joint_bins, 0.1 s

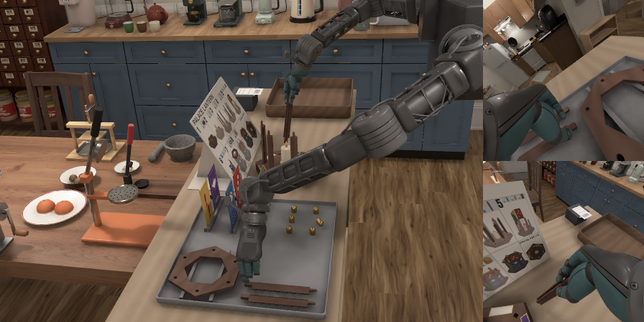R joints 81 69 -99 113 57 -70 128, 517 -320 192, 13 42 -90, 37 -86 -35, 4, tips 14 35 124, 24 54 125, 6 54 125, -10 43 55. L joints 70 42 -106 55 55 -69 116, 605 500 48, 0 0 -100, -11 -99 0, 11, tips 15 -29 124, 15 -65 125, 6 -43 74, -10 -40 66. Torso joints 513. Base. Camera 434 1578 988, 13 -87 -48, -99 -11 -7

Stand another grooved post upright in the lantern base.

126 122 129 126 128 128 132 0 128 128 128 128 128 128 128 128 128 128 128 128 125 126 128 124 128 130 128 28 128 128 128 128 128 128 128 128 128 128 128 128 128 128 128 128
